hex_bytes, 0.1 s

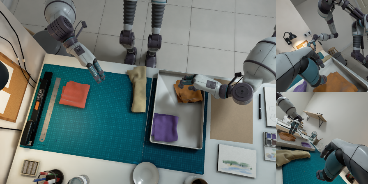R -182 895 358, 30 87 -40, 52 -50 -70, 50, tips 21 23 153, 30 93 155, 6 93 155. L 252 953 322, -44 89 14, 84 46 -28, 30, tips 21 -33 153, 30 -83 154, 5 -83 155. Base. Camera 1038, 1 96 29, 100 -1 0

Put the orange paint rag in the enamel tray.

80080080080080080093A800800800800800800800800800800800800800800800BE6800800800800800800800800800800800800
